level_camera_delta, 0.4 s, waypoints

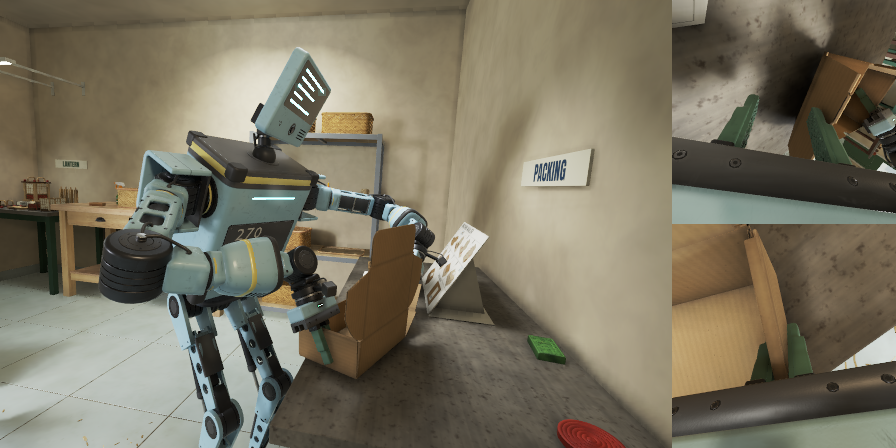R 6 363 641, 40 87 -28, -60 2 -80, 9. L 225 312 936, -32 76 -57, -41 -65 -64, 54. Base. Camera 391, 1 12 99, 100 -5 0

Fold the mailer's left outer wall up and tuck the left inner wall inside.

R501501501500500499491 L452469454494500506501 B500500500
